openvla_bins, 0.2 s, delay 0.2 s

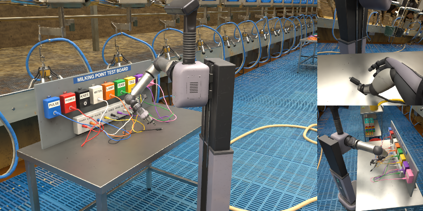R -35 102 1934, 61 69 40, 27 29 -92, 28, tips 13 11 105, 13 68 105, 5 36 62, -8 34 56. Base. Camera 1530, 0 -95 -30

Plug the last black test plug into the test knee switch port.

128 128 128 128 128 128 89 128 128 128 128 128 128 128 128 128 128 128 128 128 128 128
